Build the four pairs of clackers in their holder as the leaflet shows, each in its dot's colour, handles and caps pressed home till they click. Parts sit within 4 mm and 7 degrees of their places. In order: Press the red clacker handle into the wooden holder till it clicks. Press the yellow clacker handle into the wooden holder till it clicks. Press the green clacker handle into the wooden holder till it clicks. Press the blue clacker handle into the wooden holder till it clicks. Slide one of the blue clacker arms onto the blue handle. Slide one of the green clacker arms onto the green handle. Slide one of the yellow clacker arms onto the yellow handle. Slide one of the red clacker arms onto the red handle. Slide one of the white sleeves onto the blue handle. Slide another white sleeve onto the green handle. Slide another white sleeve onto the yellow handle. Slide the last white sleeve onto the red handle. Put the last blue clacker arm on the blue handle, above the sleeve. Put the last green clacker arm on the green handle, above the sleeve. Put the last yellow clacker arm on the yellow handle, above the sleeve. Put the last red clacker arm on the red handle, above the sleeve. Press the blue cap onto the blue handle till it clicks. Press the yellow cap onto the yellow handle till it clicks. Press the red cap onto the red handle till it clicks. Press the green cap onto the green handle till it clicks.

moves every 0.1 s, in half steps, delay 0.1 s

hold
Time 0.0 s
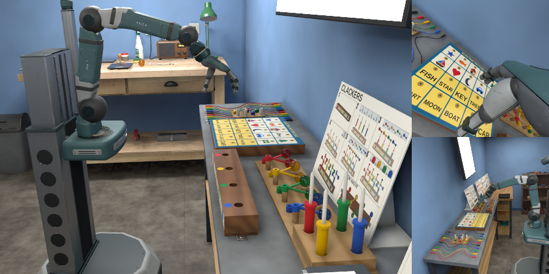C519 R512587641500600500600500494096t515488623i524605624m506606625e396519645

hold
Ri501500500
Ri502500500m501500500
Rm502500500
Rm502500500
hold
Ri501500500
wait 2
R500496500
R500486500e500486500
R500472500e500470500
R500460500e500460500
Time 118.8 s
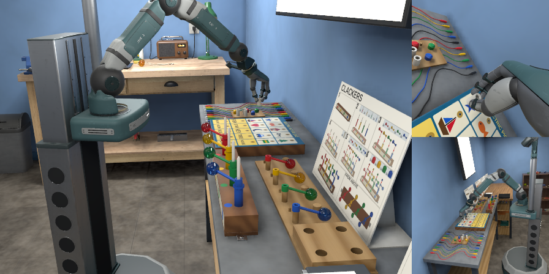C519 R554604673501600500588499547006t516535624i524557625m507556625e465503621

R484482387498518500500
R484482387498518500500
R482482387498518500500
R482484387499520502500
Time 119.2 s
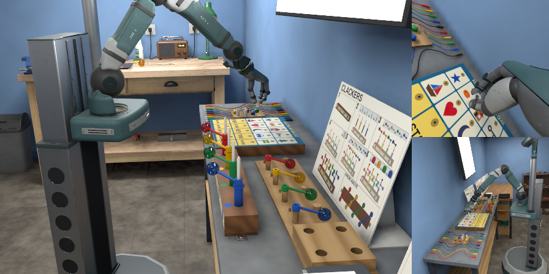C519 R550600650501600500593499536006t516535624i524557625m507556625e458495611

R484484387499522502500
R483486385498522500500
R483486383498522500500
R483486383498522500500
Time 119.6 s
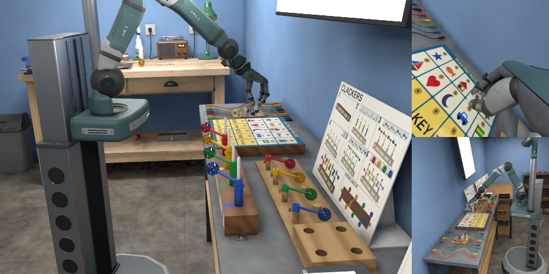C519 R546597627501600500598499521006t516535624i524557625m507556625e450490603

R483486383498524500500
R481488383500524500500
R481488383500526500500
R483488383498526500500
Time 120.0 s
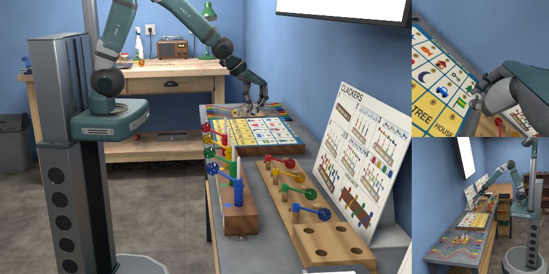C519 R541594604501600499600499504006t516535624i524557625m507556625e443487596

R482488381499526502500
R480488381498526500500
R480490381498526500500
R480490379498526500500
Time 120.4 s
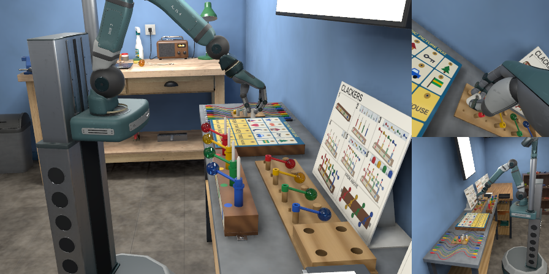C519 R537591580501600499599499485006t516535624i524557625m507556625e439485592

R480490379500528500500
R478490380500528500500
R478490380498526500500
R478490380498524500500
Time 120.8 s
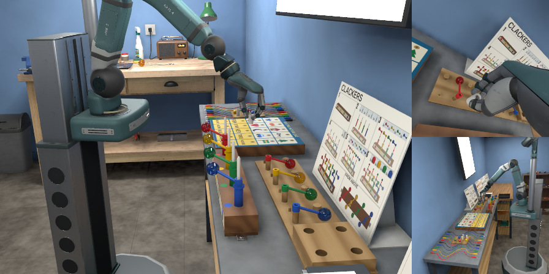C519 R533589557500600500594500466006t516535624i524557625m507556625e437485588

R478492380498524500500
R479492382500524500500
R479490382500524500500
R476490380500524500500
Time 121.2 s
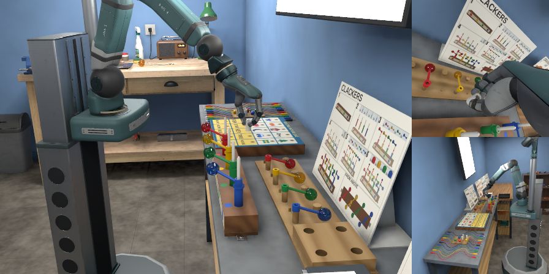C519 R529588534500600500587500450006t516535624i524557625m507556625e439486582

R476490380500522500500
R477492382500522500500
R476490380498522500500
R476490380498520500500
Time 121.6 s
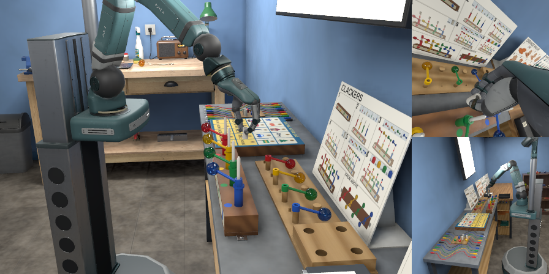C519 R525586510500600500577500436006t516535624i524557625m507556625e441489574

R475490385498518500500
R477492392500518500500
R480492404500516498500
R486494429498510499500
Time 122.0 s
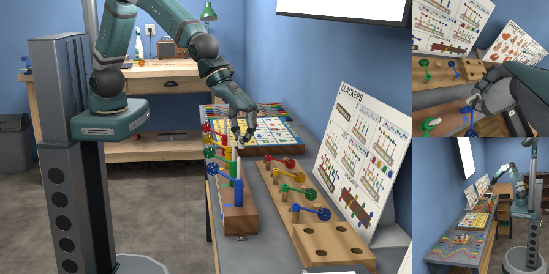C519 R520584487500600501567501426006t516535624i524557625m507556625e444493564

R490496455498506500500
R493498477
hold
hold
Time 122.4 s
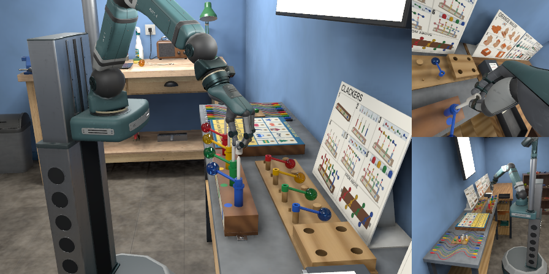C519 R518583476500600500563500422006t516535624i524557625m507556625e445496559

hold
R499504502497502495500
R497508503494502493500
R497510503495502495500
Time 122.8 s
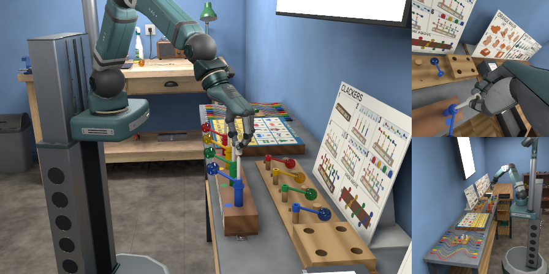C519 R518583476501600499563499422006t516535624i524557625m507556625e445496559

R500514502
R500520500
R500526500
R500532500500500500500
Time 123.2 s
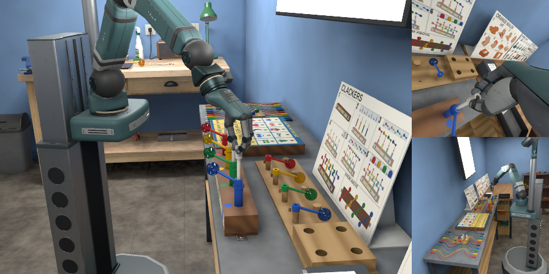C519 R518586476504600497562496422006t516535624i524557625m507556625e445496559

R502538500t499511496i498493497
R500542500
R500540500
R500530502
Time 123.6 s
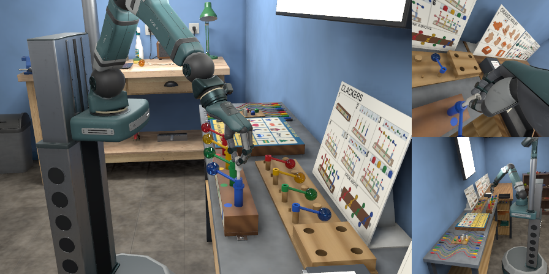C519 R518594476504600497562496422007t515535624i524556625m507556625e447498557

R500522502
R500510500
hold
hold
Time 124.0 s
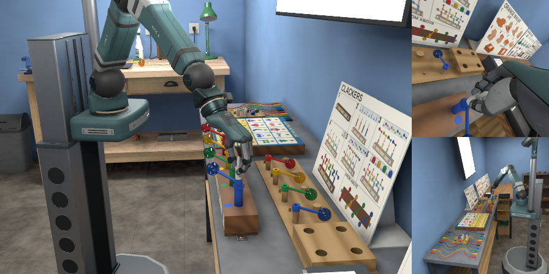C519 R518599476504600497562496422007t515535624i524556625m507556625e448499555

R500498500t500509498i499496499m500496498
R500494500t500503499i500499499m500499499
R500482500t500499500i500501500m500501500
R500470502t500497500i500503500m500503500
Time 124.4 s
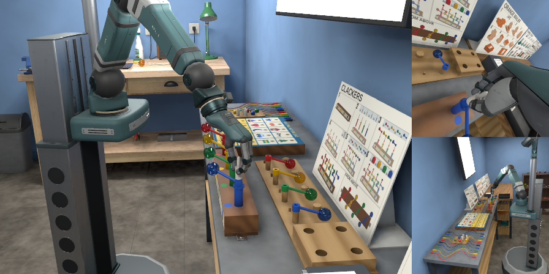C519 R518598476504600497562496422007t515534624i524557625m507557625e448499555

R502450508500498500500t500495500i500505500m500505500
R506434515500496502500t500484500i501514500m500516500
R513428538499490502500t500488500i500516500m499519499
R519434563497484505500t500492500i500511500m499514499
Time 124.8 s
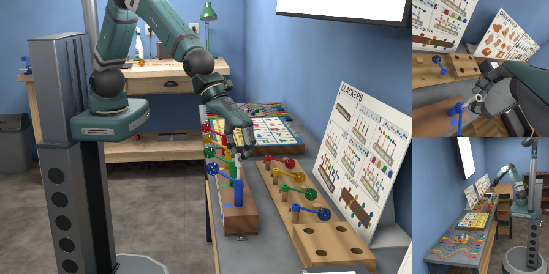C519 R518588478503600497563496423020t515528624i524563625m507564625e446496559

R524450585497478507500m500504500
R530464600497476505500m500498501
R529478608499476504500
R529486614499476504500
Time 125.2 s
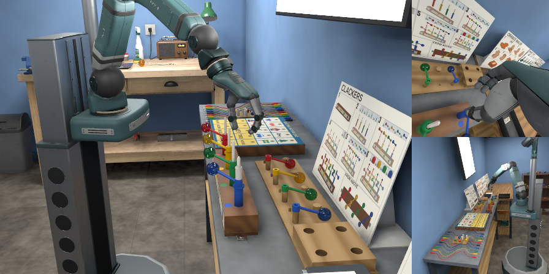C519 R523577494501600495574496433040t515520624i524574625m506576625e441490570

R527494617499476502500
R525498617500476502500
R523502616500476502500
R523506618500476502500
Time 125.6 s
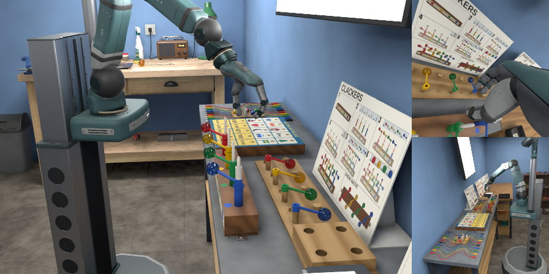C519 R528575518500600493585497447039t515520624i524574625m506574625e437486580

R521508618500476500500
R520508619502476500500
R520510621502476500500
R518512621502476500500
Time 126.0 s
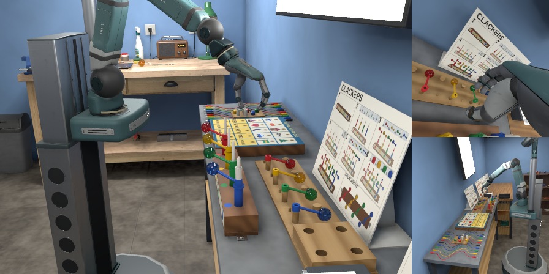C519 R531576541500600493593497463039t515520624i524574625m506574625e433484587

R518514619502476500500
R516514620502476500500
R514516622504476499500
R514516622504476499500
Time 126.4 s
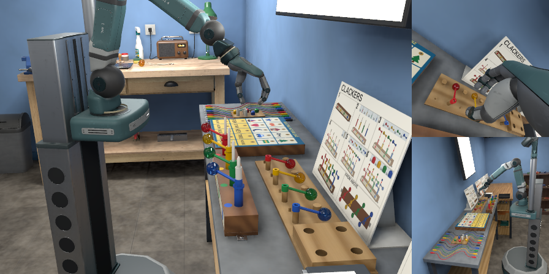C519 R535579565502600494598497480039t515520624i524574625m506574625e431483591

R512518622504476499500
R510518621504476499500
R510520621504476499500
R510520621504476499500
